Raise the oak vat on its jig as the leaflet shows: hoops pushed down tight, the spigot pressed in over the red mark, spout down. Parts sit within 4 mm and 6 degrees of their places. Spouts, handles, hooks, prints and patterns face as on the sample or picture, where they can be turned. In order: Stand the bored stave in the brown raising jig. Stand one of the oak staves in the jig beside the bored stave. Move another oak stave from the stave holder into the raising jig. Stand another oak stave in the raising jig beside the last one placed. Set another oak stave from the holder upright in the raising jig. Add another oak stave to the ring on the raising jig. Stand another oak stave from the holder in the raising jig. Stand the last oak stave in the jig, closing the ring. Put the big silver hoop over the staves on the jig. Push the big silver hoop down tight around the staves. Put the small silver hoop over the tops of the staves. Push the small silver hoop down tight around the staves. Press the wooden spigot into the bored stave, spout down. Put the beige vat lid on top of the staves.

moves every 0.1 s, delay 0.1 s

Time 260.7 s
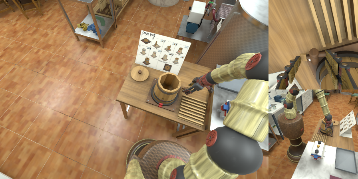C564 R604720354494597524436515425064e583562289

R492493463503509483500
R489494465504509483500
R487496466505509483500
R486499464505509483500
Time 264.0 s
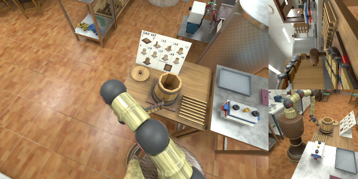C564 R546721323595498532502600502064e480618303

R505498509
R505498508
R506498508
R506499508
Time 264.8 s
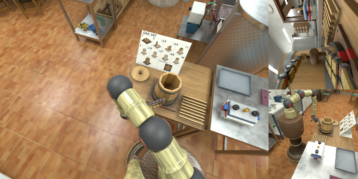C564 R550721330595498532502600502064e486618308

hold
R504499504
R505499506
R506499508
R507499508
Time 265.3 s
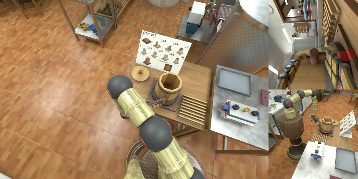C564 R550721331595498531502600502064e486618308

hold
hold
R504500504
R501500502
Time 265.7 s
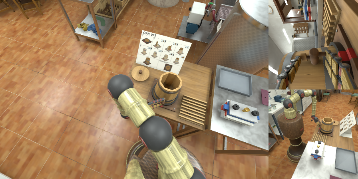C564 R550721331595498531501600502064e486618309

R499500499
R497500497
hold
R498499497
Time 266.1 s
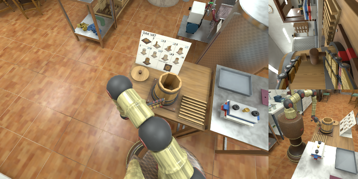C564 R548721330595498533502600502064e484618306

hold
hold
R499499498500500500516
hold
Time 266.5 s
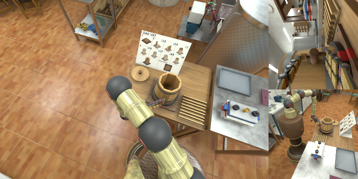C564 R548721329594497533502600503064e484618306

hold
hold
hold
hold
hold
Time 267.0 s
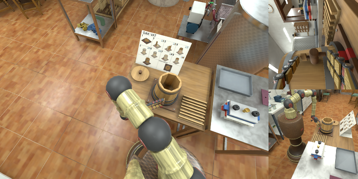C564 R548721329594497533502600503080e484618306

hold
hold
hold
R488499494
R476499492500499501472
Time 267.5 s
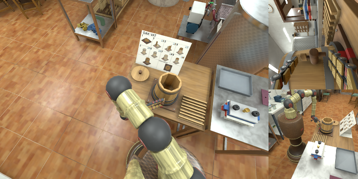C564 R546721328594497533502600503080e482618305

R468499500501498506500
R468498513502497512500
R472498524503497517500
R477499531503496519500
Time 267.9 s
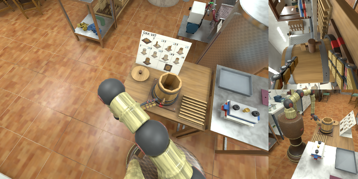C564 R534722333593510536487599505079e478610300

R480499534504496519500
R480498533504495519500
R479498533504495520500
R478497533504495520500
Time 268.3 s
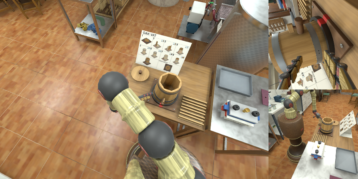C564 R525722347584532543460591509052e483597298

R479497533504495519500
R480498533504495519500
R479498533503495520500
R479498532503495520500
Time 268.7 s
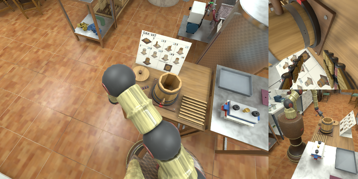C564 R516722362570551550436576510052e489587298

R482497532504495519500
R485497533504496519500
R488497534503496520500
R491497534503495520500
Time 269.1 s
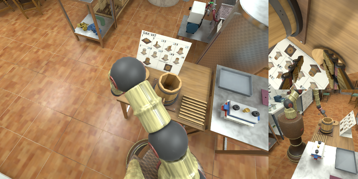C564 R509722376550565557417556509052e498580300

R495497534504495520500
R499496535504496520500
R503497535503496520500
R507496535503496520500
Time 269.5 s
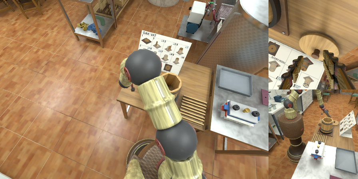C564 R508721391527573562405530506052e510577303

R510496534503496519500
R512496532503496518500
R510497525503497515500
R508498517502498511500
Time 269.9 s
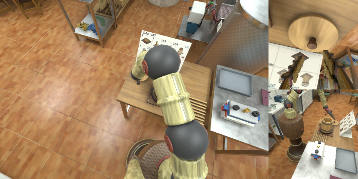C564 R511720405506575566400505503052e522578306

R504498508501499506500
hold
hold
hold
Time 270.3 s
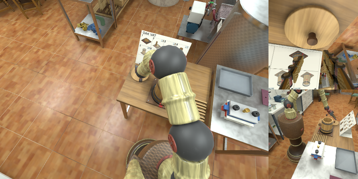C564 R512720407501575567400500502052e525579307

R501507499
R502517500
R502525500
R501524500
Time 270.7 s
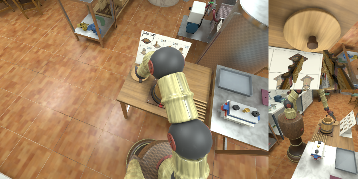C564 R512727408501575566400500502052e525584310

R501520499
R501516498
R501508498
hold
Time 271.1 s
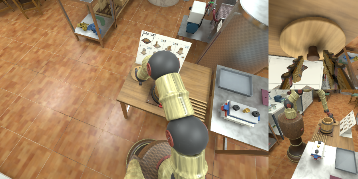C564 R513735407501575566400500502052e524590312

hold
R500497499500500500460
R500498499500500500460
R500498499501500500460
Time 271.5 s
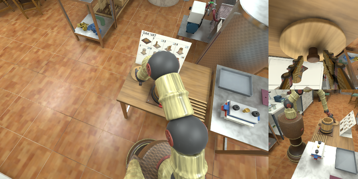C564 R513734408501575567400500502052e524590312

hold
hold
R501498499500500500460
R501498498500500500460
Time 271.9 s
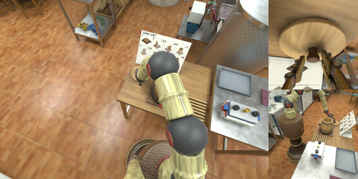C564 R513734408501574567400500502035e524590312

R501498498500500501465
hold
R500498499500500500500
R500498499
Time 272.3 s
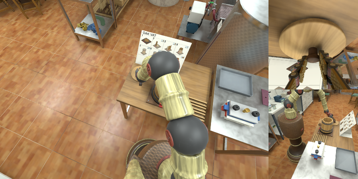C564 R513734408501574567400500502030e524590312

hold
hold
hold
R501487498
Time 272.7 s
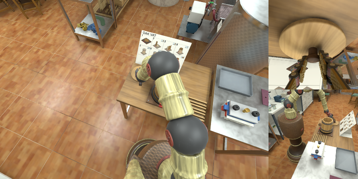C564 R513734408501574567400500502030e524590312

R501475497
R502461493
R504456484
R506453477
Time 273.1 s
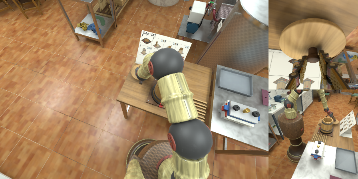C564 R513722404501574567400500502030e526579306

R506453473
R507454472
R507454472
R507454472
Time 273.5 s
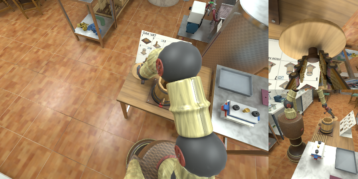C564 R516703394501574567400500502030e529562294

R507454472
R507456469
R508458467
R509463462
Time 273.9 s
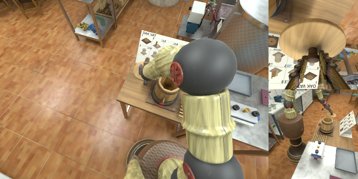C564 R518686382501574567400500501030e532547278

R510470457
R511479453
R512486451
R512493450
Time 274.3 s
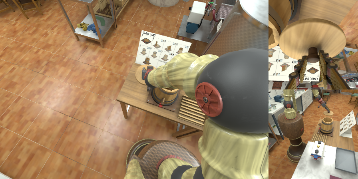C564 R522677364501574567400500502030e536538261

R511497453
R508499462
R506499473
R504499485
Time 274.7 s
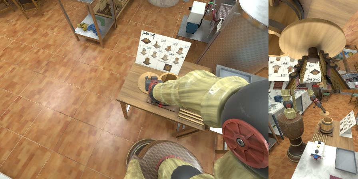C564 R526676349501574567400500502030e539535251

hold
hold
hold
R511497501
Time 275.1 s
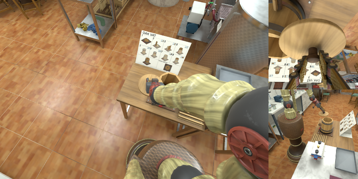C564 R526676348501574567400500502030e539534250

R523497504500500499500
R537497507500500498500
R545498509501500497500
R548498511501500496500e514504511
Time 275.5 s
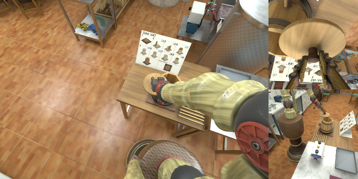C564 R539676351502574567400502501030e544535250

R548498511501501496500e514503513
R547497511501501496500e515504513
R544499509501501496500
R532503507501501495500
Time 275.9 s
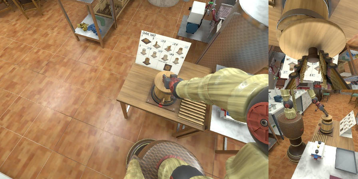C564 R558677356506574567400507501030e550537254

R517508503501501495500
R503507500
R495502499
R493499498
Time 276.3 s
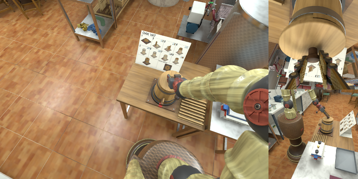C564 R562680357510573568401512502030e550539258

R494499497
R498500498500499503500
R502502498499499506500
R505504498499500507500
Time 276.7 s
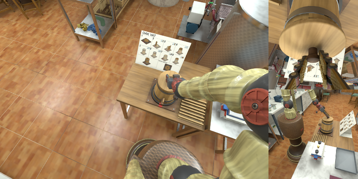C564 R560681358506573568400507501030e551539258

R505505498499500506500
R503504498500500504500
R503503497500500503500
hold
